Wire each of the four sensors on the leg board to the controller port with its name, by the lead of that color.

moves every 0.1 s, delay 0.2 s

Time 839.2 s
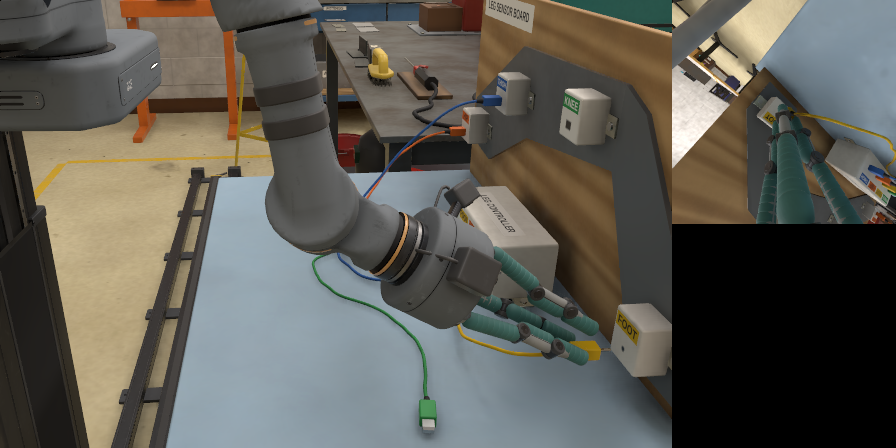C524 R555592392586551507449586496020e472500396

R505501503
R505501503500499500500
R505501503
R505501501
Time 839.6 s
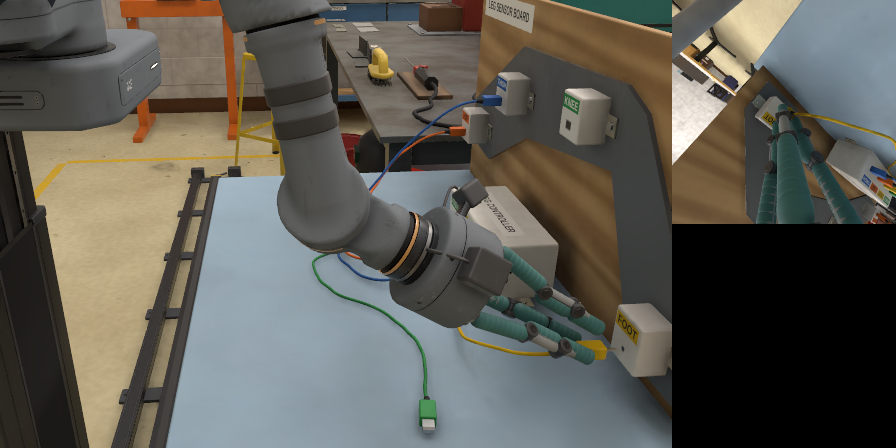C524 R557593393585552508448586495020e473501397

R505500500
R505500501
R505500501
R506500501
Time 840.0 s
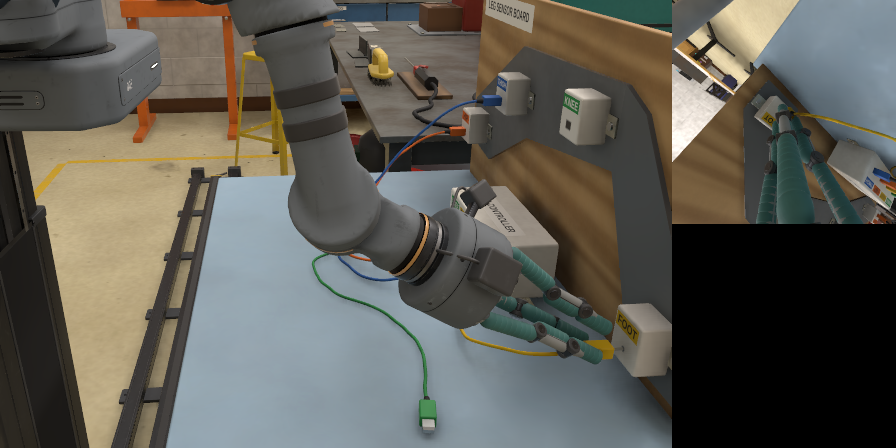C524 R559593393585552509449586495020e474502397

R507499502
R508499503
R508499503
R510498504
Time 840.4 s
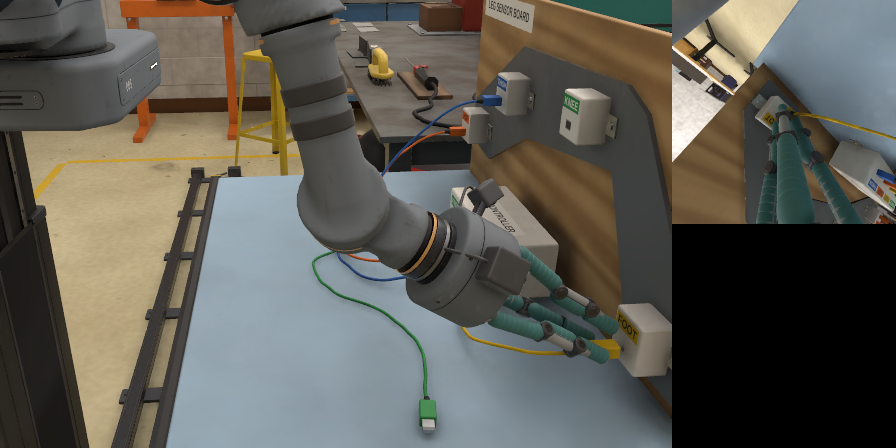C524 R561593394585552508448585495020e476502398

R512498504
R513498505499499498500
R514498505
R514497506
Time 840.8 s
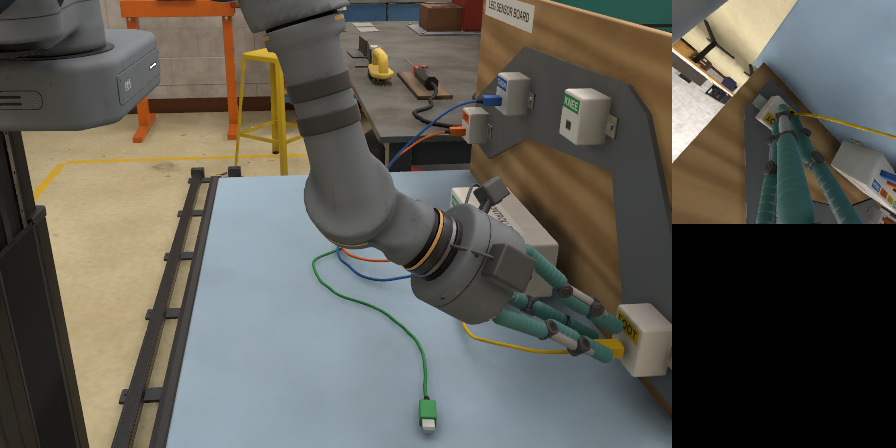C524 R562593394584553508447585496020e477502399

R516497506
R518496507
R521496508
R503502500500500500500
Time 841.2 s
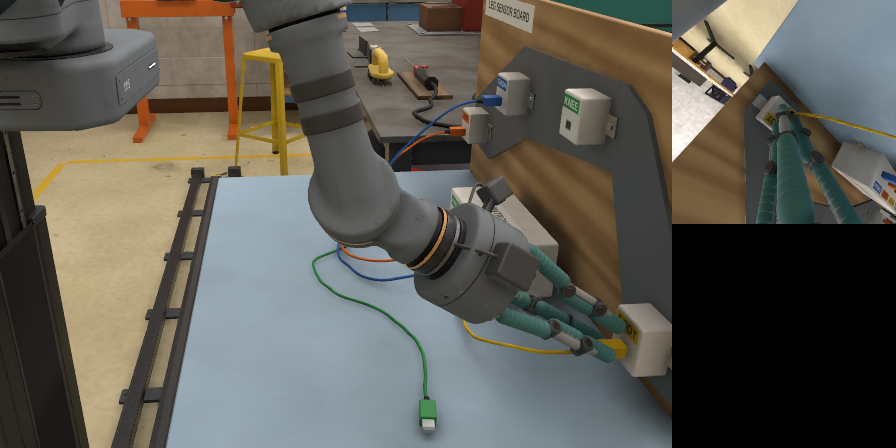C524 R563593394584554508446584495020e477501399

hold
hold
hold
hold
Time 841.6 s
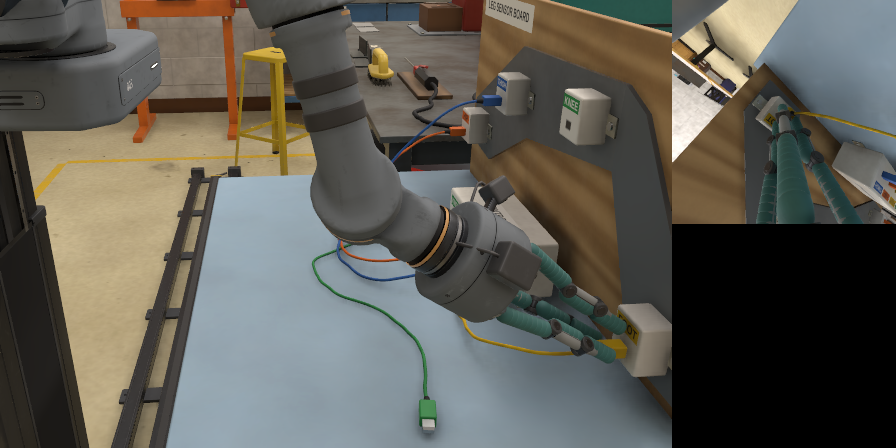C524 R563593394584554507446584495020e477501399

hold
R501501501
R499501501
hold
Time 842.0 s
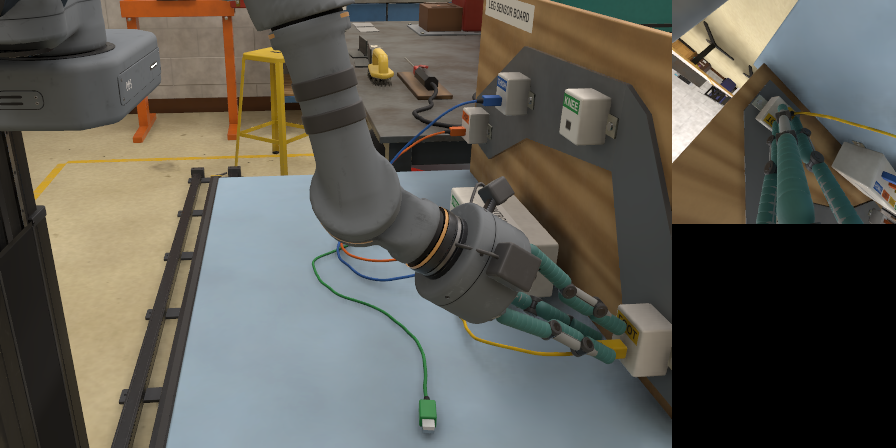C524 R563593394584554508446584495020e477501399

hold
hold
hold
R498501500
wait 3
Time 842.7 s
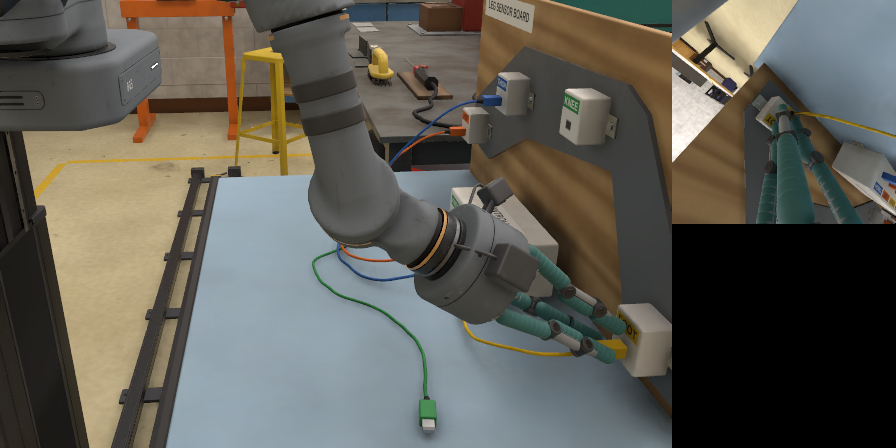C524 R563594394584553507447585495020e477501399

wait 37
R500500500500500500500
hold
hold
hold
R500500500500500500510
R500500500500500500508
hold
hold
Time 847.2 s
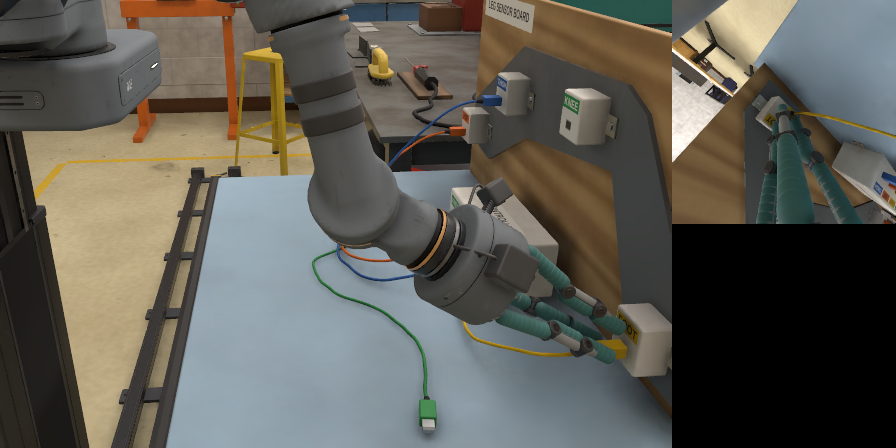C524 R563594394584553507447585495022e477501399

R499499500
R497498500500500501500
R494495499500501501504
R491491499500506500500
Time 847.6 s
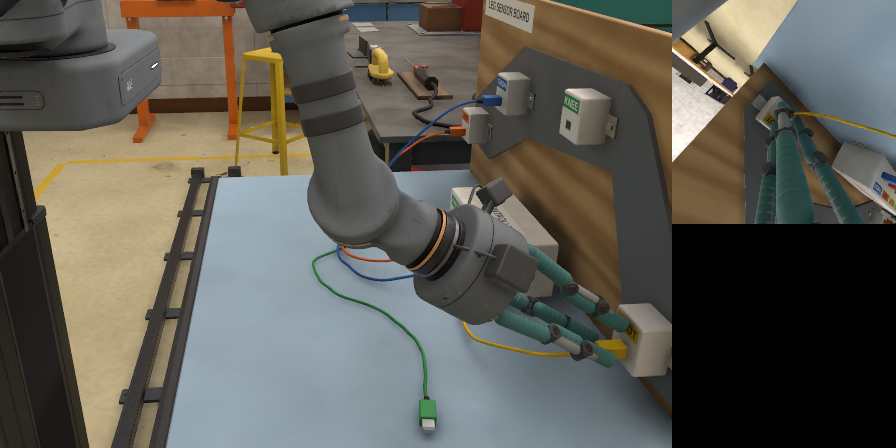C524 R562594394584553507447585495028e477501399

R489488500500511500500
R489485503500515500500
R490485505500518500500
R490487508499519500500
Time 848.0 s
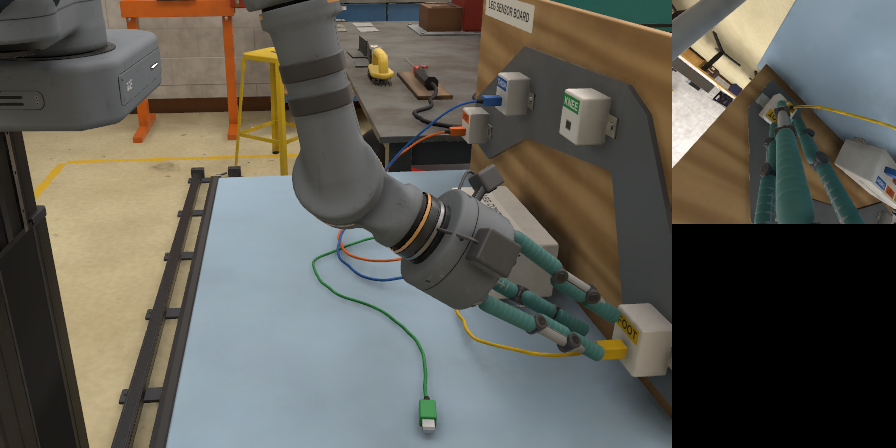C524 R558589394584554498446584502032e475494405

R490492510499520500500
R487499510499520500500
R484504510499519500500
R483506508499520500500
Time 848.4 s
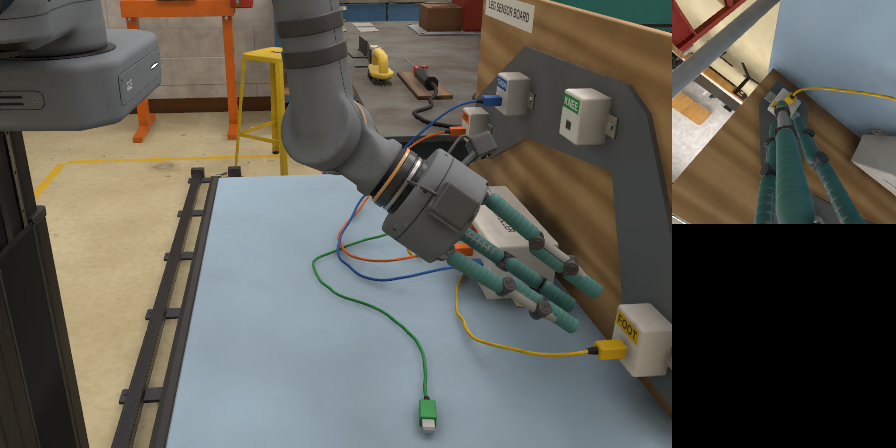C524 R554584397581554477448584515032e476489417

R482507506499520500500
R483507505500520500500
R482507504500520500500
R483507504499520500500
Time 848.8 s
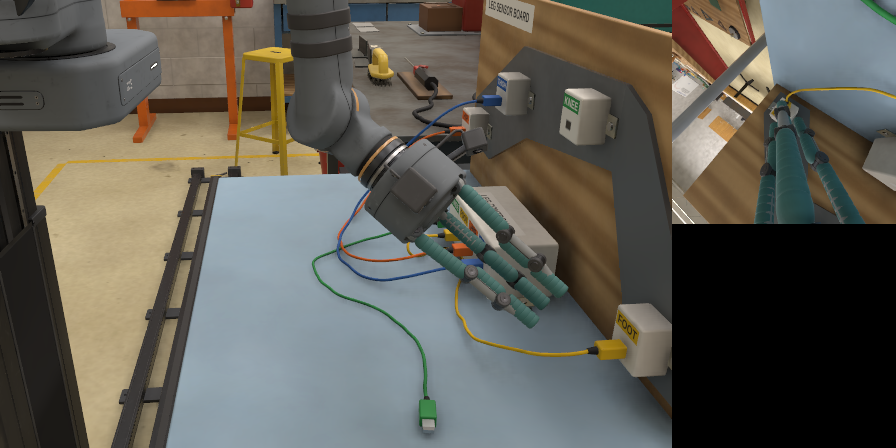C524 R546586400571554455454584528032e480490433

R483507503499520500500
R483508502499520500500
R482508502499520500500
R482508502499520500500
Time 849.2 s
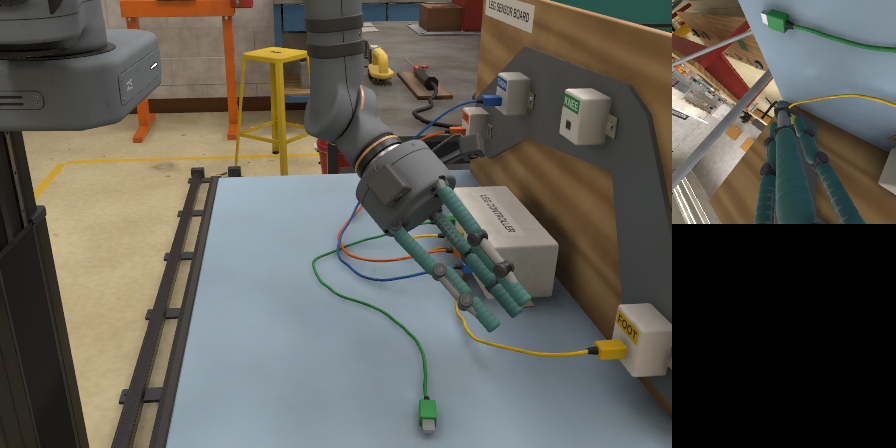C524 R538590402553554434466584542032e486494449

R483507501500520500500
R483508501500520500500
R483509500499519500500
R483510500499519500500
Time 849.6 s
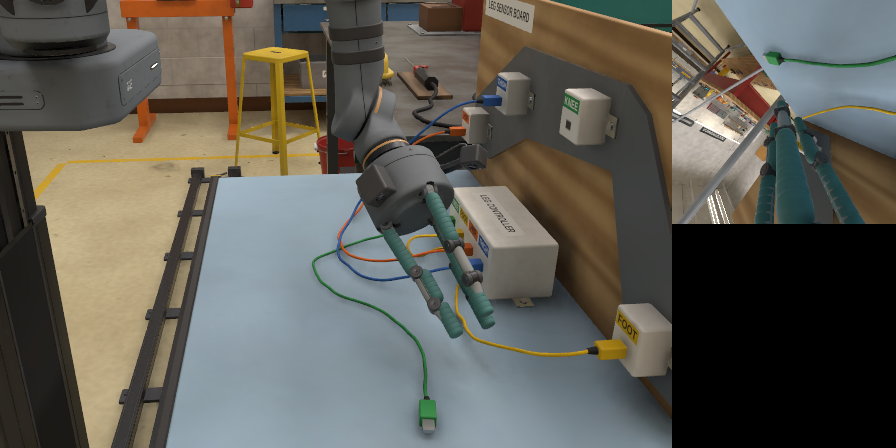C524 R531593403534553423478585549032e491497455

R484511500500519500500
R486513499500520500500
R488512497499518500500
R494510498500513500500
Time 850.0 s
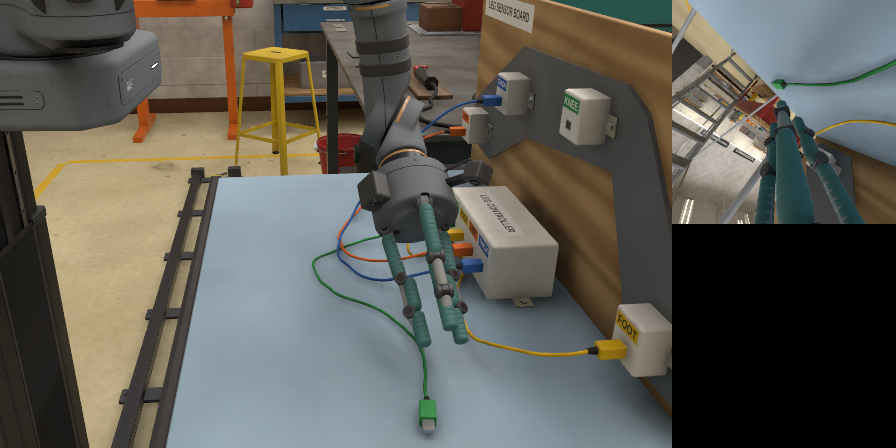C524 R523598403507553416495585553032e500504459

R497507498500508500500
R498504497500504500500
R499503496
hold
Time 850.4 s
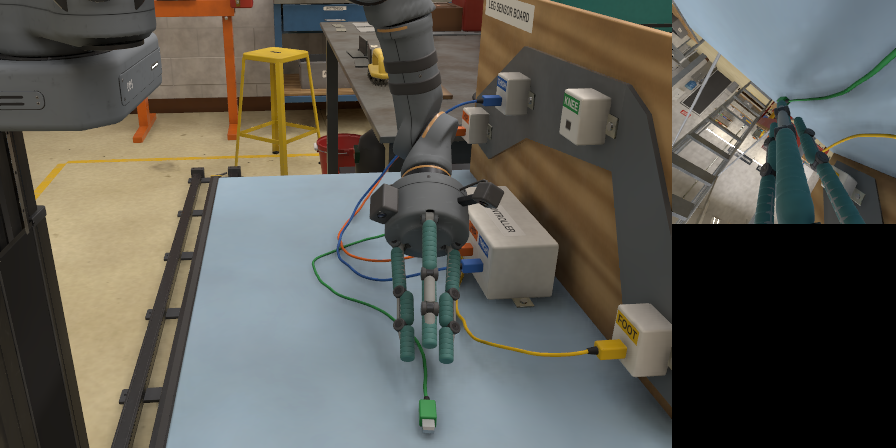C524 R520602402492553415504585552032e503509458

hold
hold
hold
hold
R500505489500499500500
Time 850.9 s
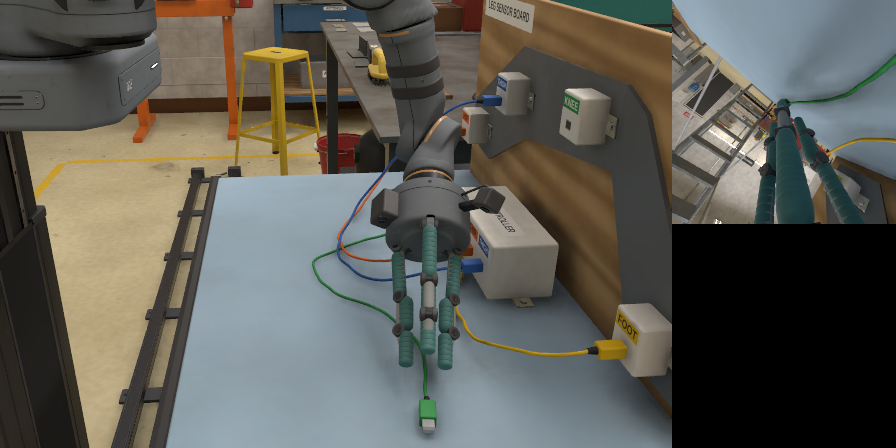C524 R520602401491553415504585552032e503510457

R499509478500498499500
R498511476e494510481
R499510482500499500492
R500508488500500500500
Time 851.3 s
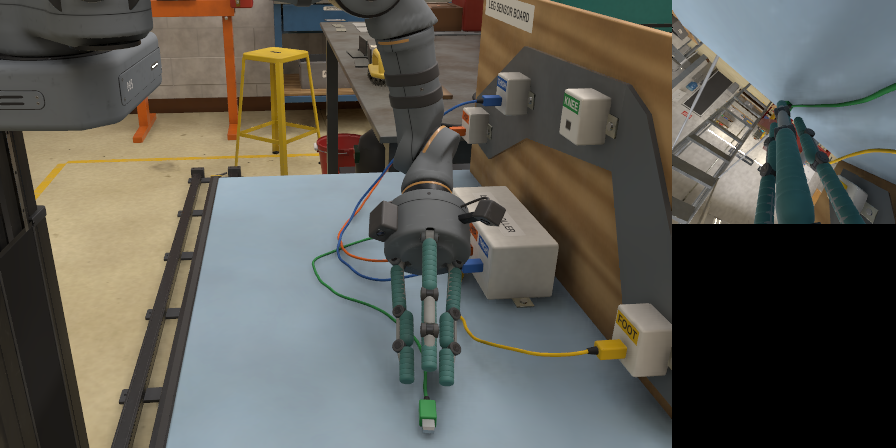C524 R520605394493553415504585553032e502512452

R500506493500500500469
R500505497
R500504498
hold
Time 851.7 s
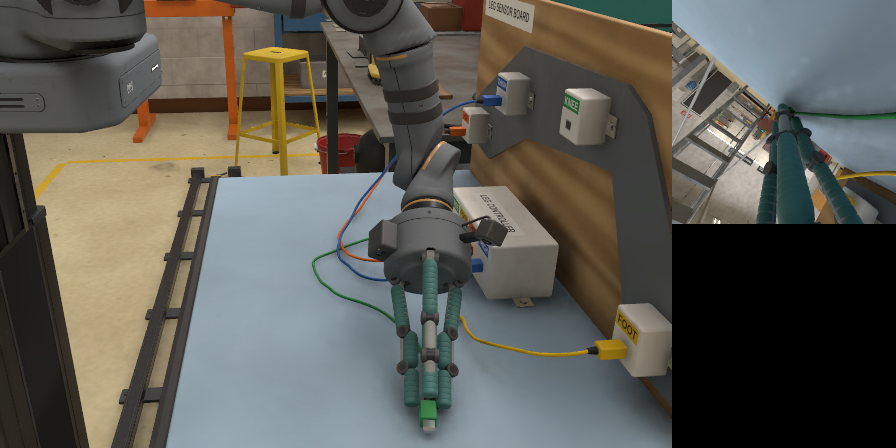C524 R520607390493552415504585552021e502515449

hold
R500504498
hold
R500500498
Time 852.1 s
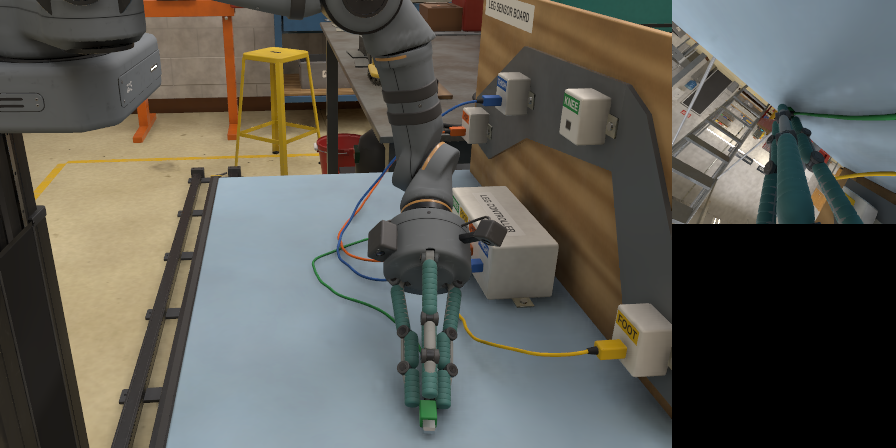C524 R520607390493552415504585552020e502515449

R500495499
R503485502501496500500
R505475507500491500500
R507471510500486500500
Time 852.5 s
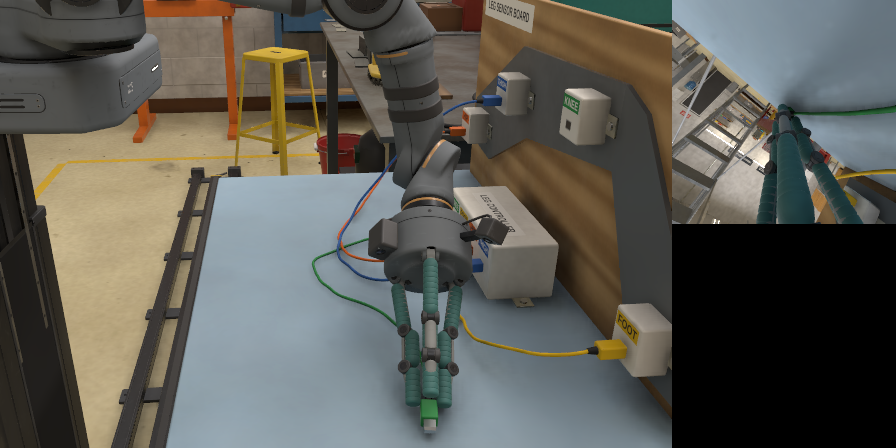C524 R520605390495553415502585553020e501511449

R509472513500483500500
R511474515500482500500
R511475516499482500500
R512476518499482500500e477475505
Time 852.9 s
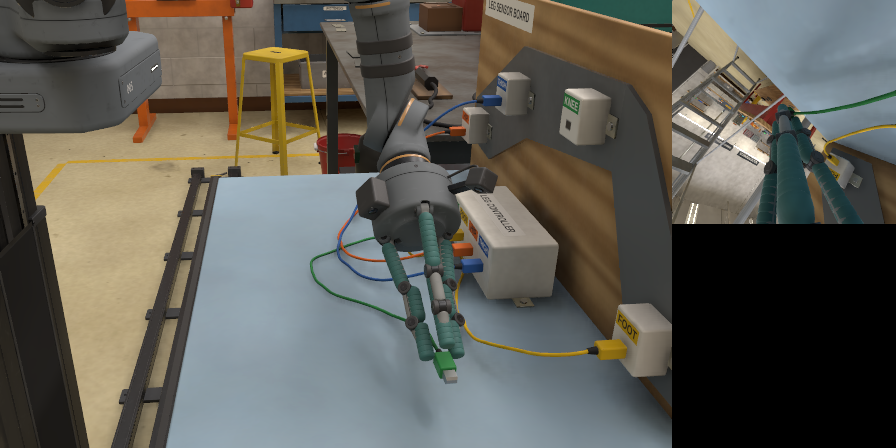C524 R524593396517553417490585552020e494497452

R512477519500481500500
R511478519500481500500
R511478520500481500500
R512478521500482500500
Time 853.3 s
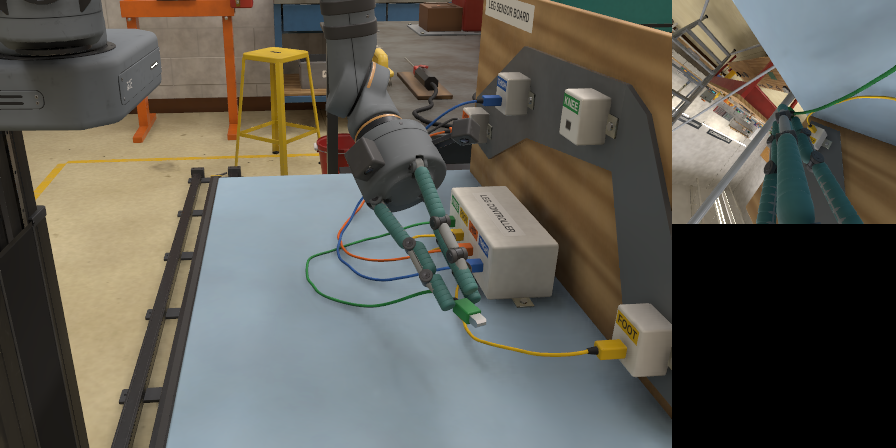C524 R528583403537553424477585548020e487489454

R511479522500482500500
R510479522500481500500
R509480522500481500500
R508480523500481500500
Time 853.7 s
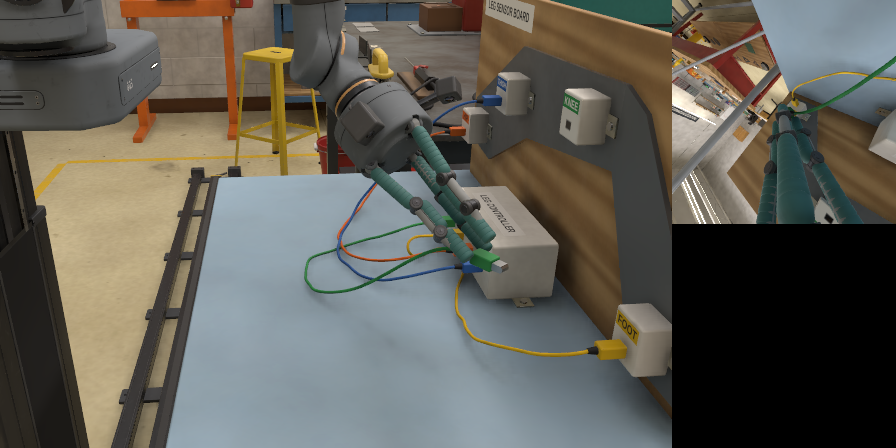C524 R533574412557553437465585539020e478479454

R509480523500481500500
R509480523500481500500
R508480524501481500500
R507480524501481500500
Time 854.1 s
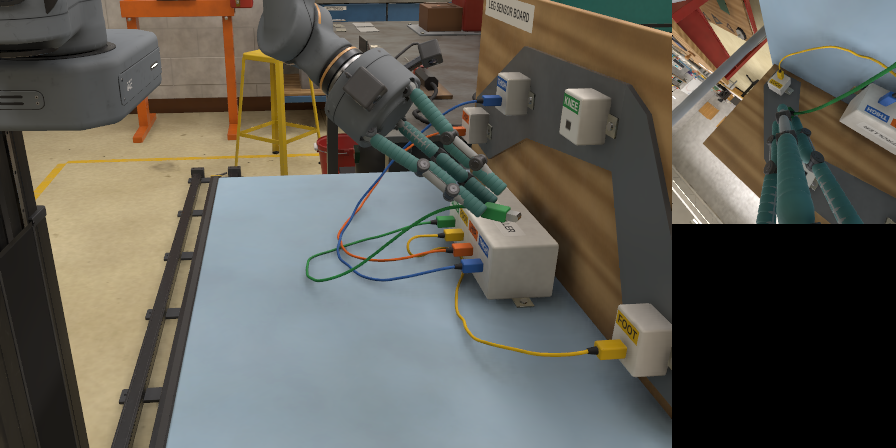C524 R537564424574552458454585525020e469468450

R507480524500481500500
R509481523500481500500
R511482523501481501500
R515483521501481501500
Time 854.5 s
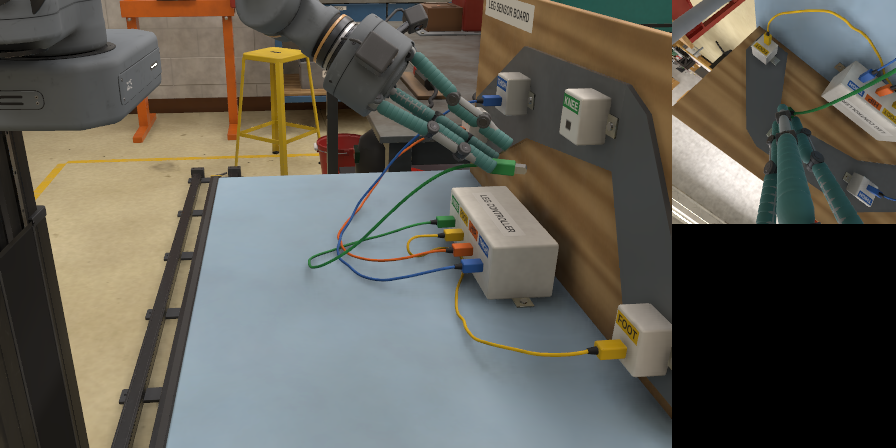C524 R540556433582553478449585513020e463462445

R518485519500482500500
R517491512500485499500
R514496505501489500500
R511500501
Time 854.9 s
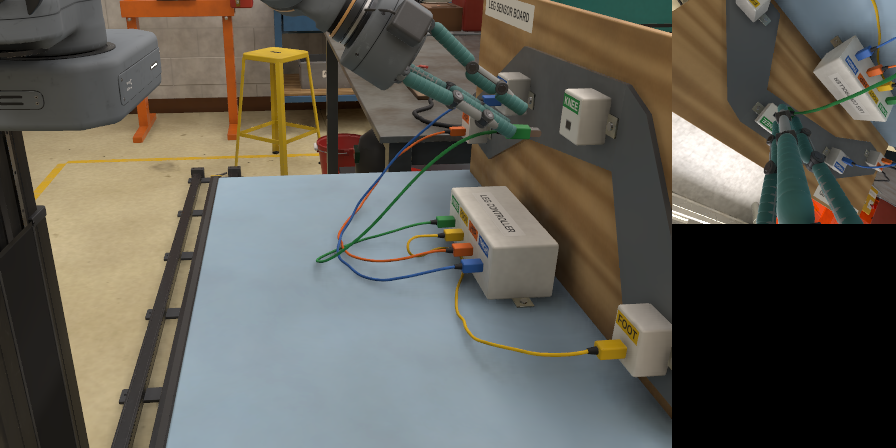C524 R547549443585553503447585497020e460456437

R509500500
R507500501
R505499501
hold
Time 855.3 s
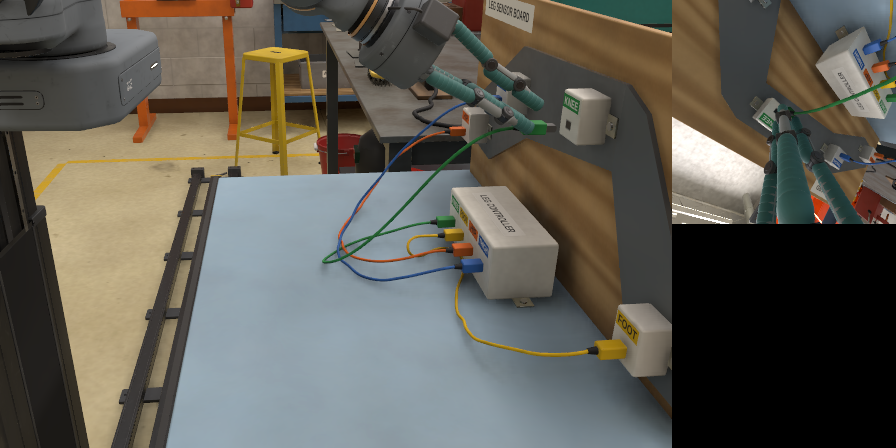C524 R551549443584553507447585496020e462457435

hold
R500500500
hold
hold
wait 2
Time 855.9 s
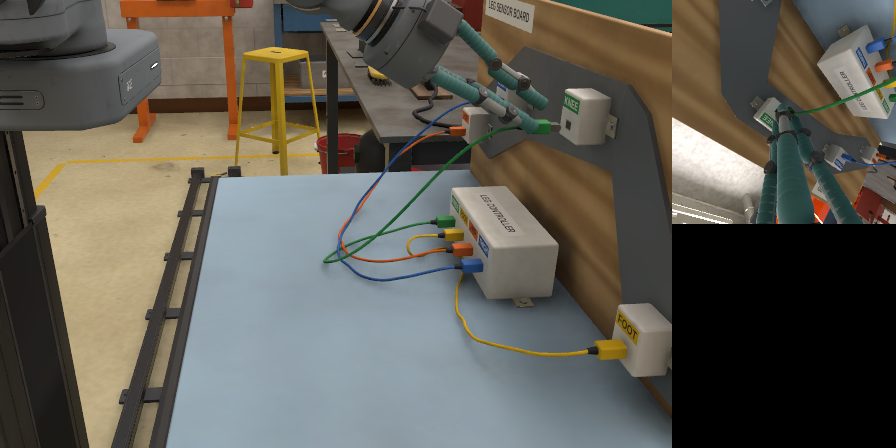C524 R551549443584553507447585496020e462457435

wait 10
R502500500500499499500
R505500501500498499500
R506500501500498499500
R505500501
R505500501
R506500501
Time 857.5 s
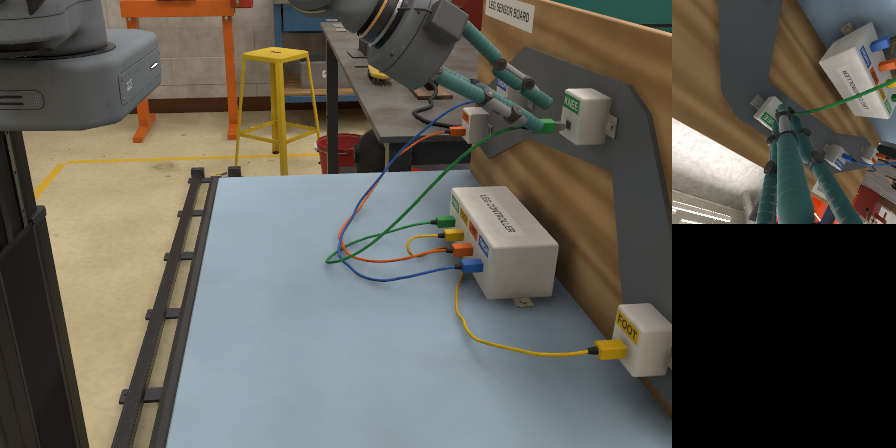C524 R553549443585552509448585495020e464458434

R506499500
R506499500
R507499501
R508498502
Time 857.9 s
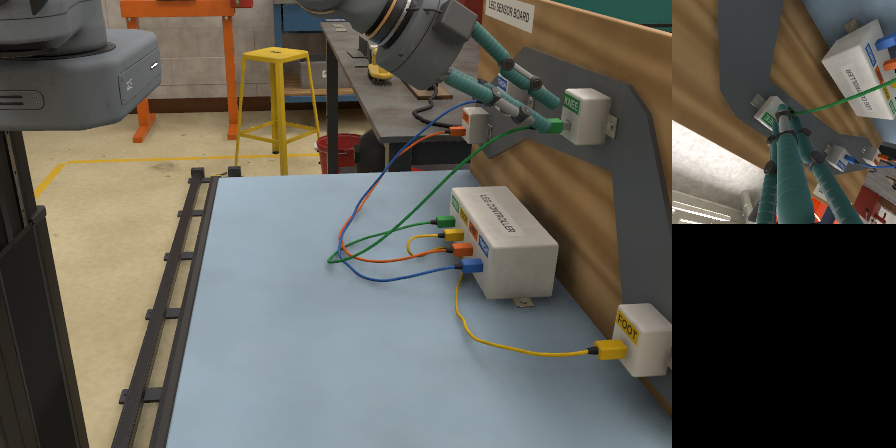C524 R555549444585553509448585495020e465458434

R508498502
R510498502500499499500
R511497502
R512497503
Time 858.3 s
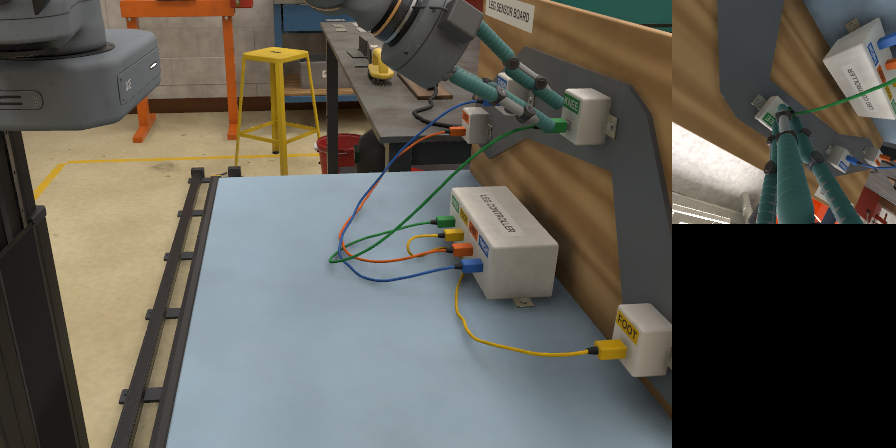C524 R557548444584553509447585495020e466458434

R511496503
R514496504
R516496504
R518495504
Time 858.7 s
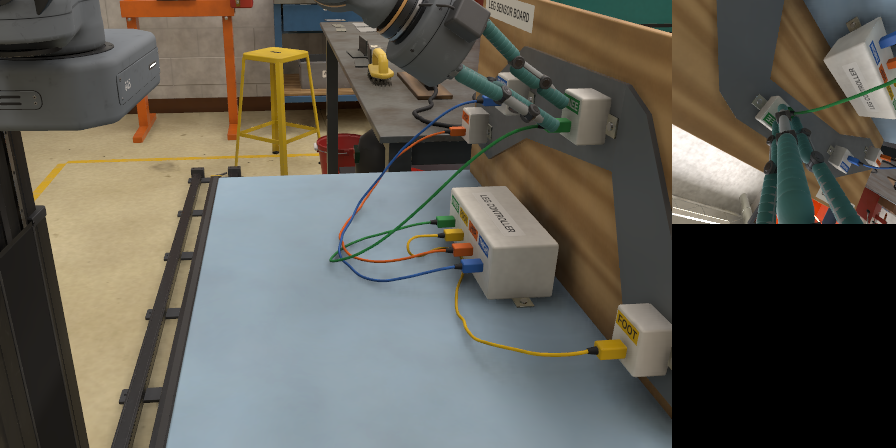C524 R558548444583554509446584495020e466458434

R521495505
R504503501500500500500
hold
hold
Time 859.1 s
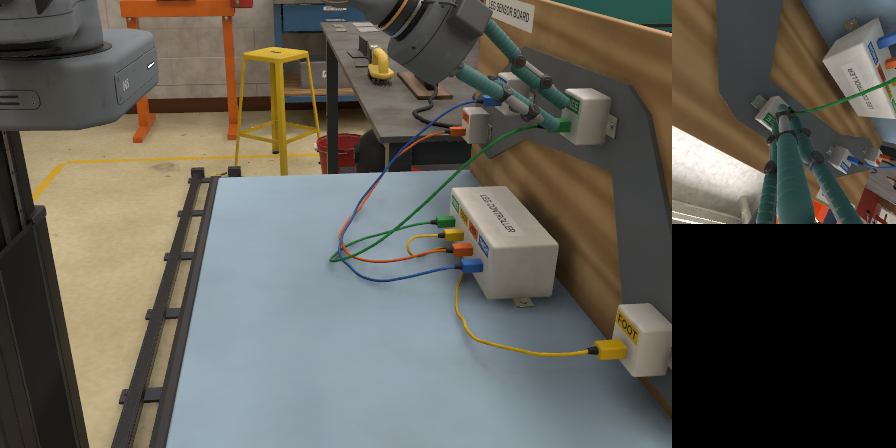C524 R558548444582556509444583495020e467458434

hold
R504502501
hold
hold
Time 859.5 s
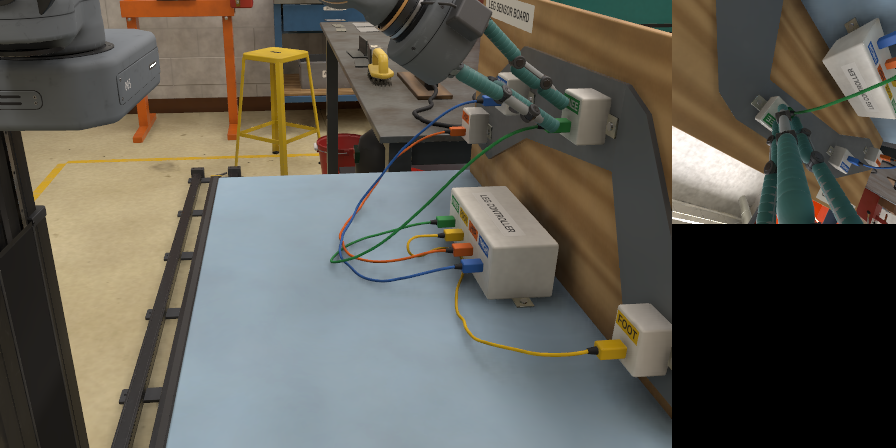C524 R558548444583555509445583495020e466458434

R502502501
R500502500
hold
hold
hold
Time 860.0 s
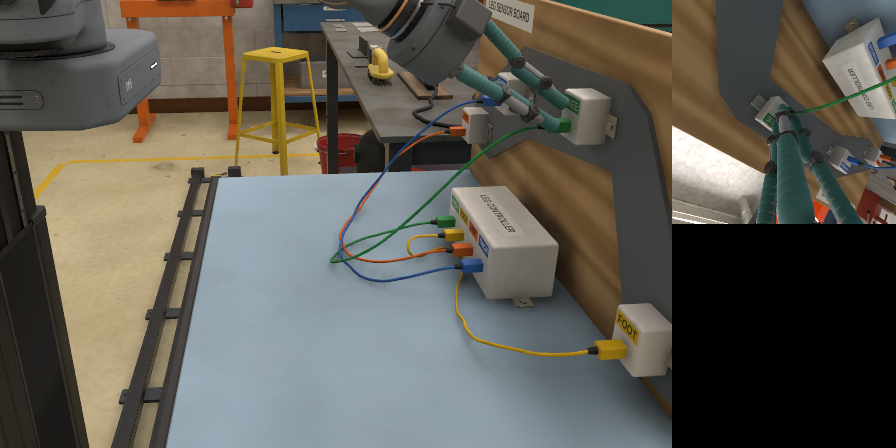C524 R558548444583555509445583495020e466458434

hold
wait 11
R500502500500500501510
R500502500500500501508
hold
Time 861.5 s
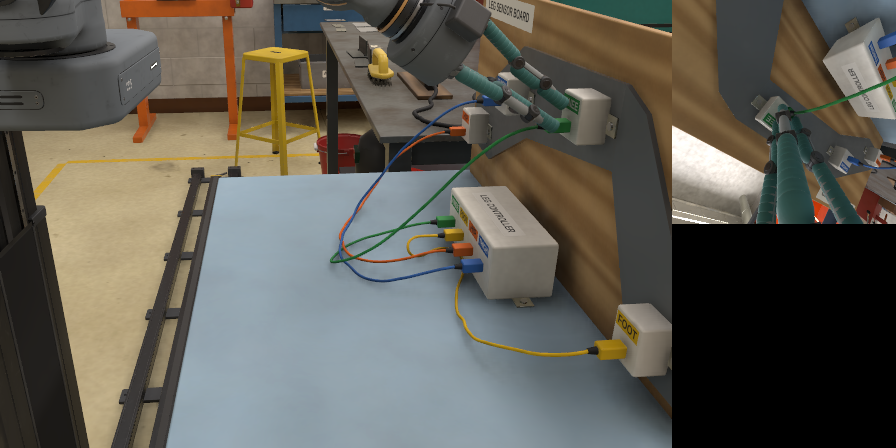C524 R558549444583555509445584495020e466458434

hold
R499499500
R495496500
R489492499500500500514
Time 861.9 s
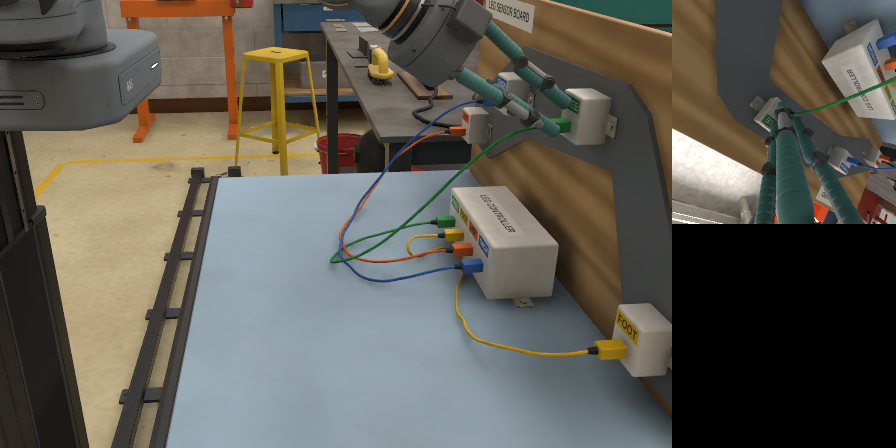C524 R558549444583556509445583495028e466458434

R479484498
R470475497500500500528
R465469497
R465466498500500500532
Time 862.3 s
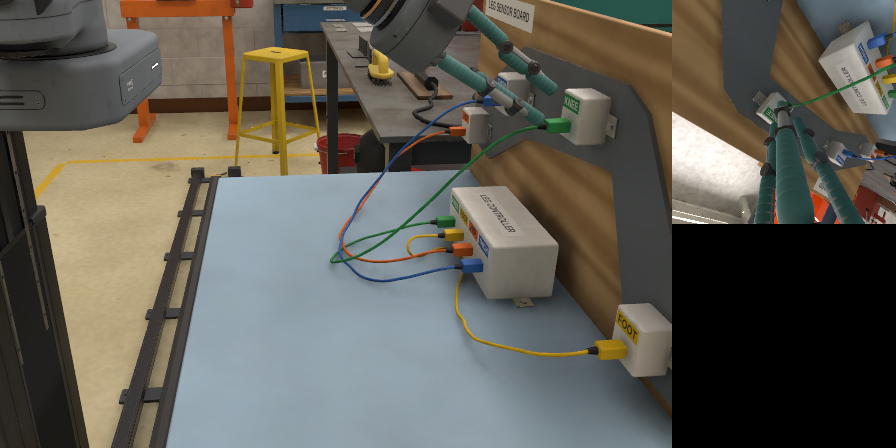C524 R549542443583556509445583495039e457451434

R474473498
R483483499
R492493499
R498498500
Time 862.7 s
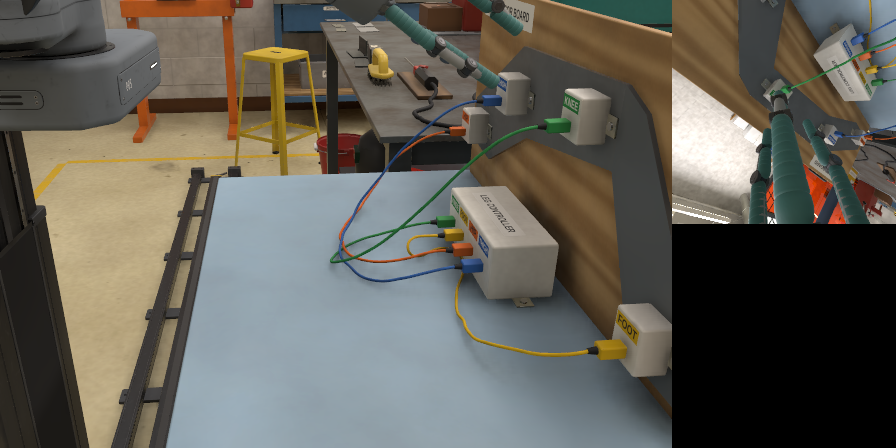C524 R538531442583555508445583495069e443444433

hold
hold
hold
hold
